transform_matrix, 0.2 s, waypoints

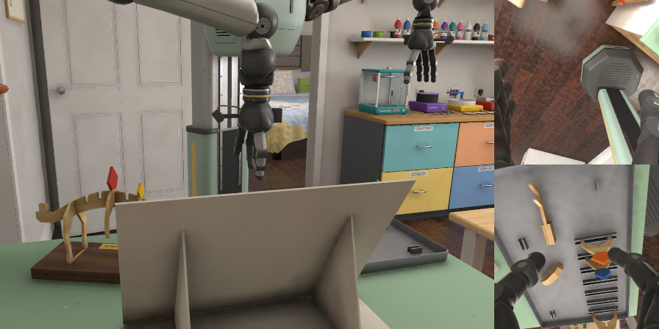R 362 -334 192, -1 1 -100, -82 57 2, 65, tips 0 -42 145, 23 101 131, 0 40 147, -23 102 129. L 424 349 371, 0 0 -100, 0 -100 0, 126, tips 0 76 145, 23 -74 147, 0 -74 147, -23 -74 147. Base. Camera 1003 -1040 439, -67 70 -25, 72 69 1
right matrix: -0.568 -0.823 -0.013 0.362 -0.823 0.568 0.011 -0.334 -0.002 0.017 -1.000 0.192; gripper: 0.065; thumb: 0.000 -0.042 0.145; index: 0.023 0.101 0.131; middle: 0.000 0.040 0.147; ring: -0.023 0.102 0.129
left matrix: 1.000 0.000 -0.002 0.424 0.000 -1.000 0.001 0.349 -0.002 -0.001 -1.000 0.371; gripper: 0.126; thumb: 0.000 0.076 0.145; index: 0.023 -0.074 0.147; middle: 0.000 -0.074 0.147; ring: -0.023 -0.074 0.147
base: 0.000 0.000 0.000

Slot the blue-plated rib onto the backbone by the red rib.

right matrix: -0.524 -0.852 -0.006 0.372 -0.852 0.524 0.011 -0.280 -0.006 0.011 -1.000 0.182; index: 0.023 0.103 0.129
left matrix: 1.000 0.000 -0.001 0.424 0.000 -1.000 0.000 0.350 -0.001 0.000 -1.000 0.371
